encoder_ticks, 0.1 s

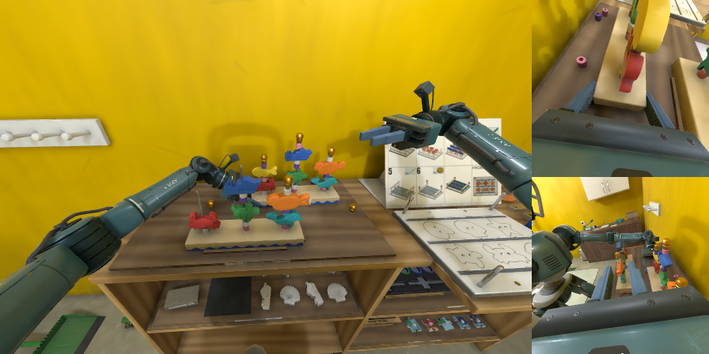R joints 83 52 -60 58 -24 99 -73, 511 -271 272, -14 98 -15, 99 15 0, 27. L joints 71 17 -65 51 -65 67 -70, 615 5 32, 2 -82 -56, -100 -3 0, 80. Torso joints 278. Base. Camera 120 -5 409, 85 -4 -52, -5 -100 0
2990,2644,1364,2708,1780,3174,1214,27,2860,2247,1304,2625,1310,2809,1256,80,278,0,0,2048

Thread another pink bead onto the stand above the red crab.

2990,2645,1365,2710,1780,3173,1215,27,2856,2257,1303,2648,1312,2818,1255,70,278,0,0,2048
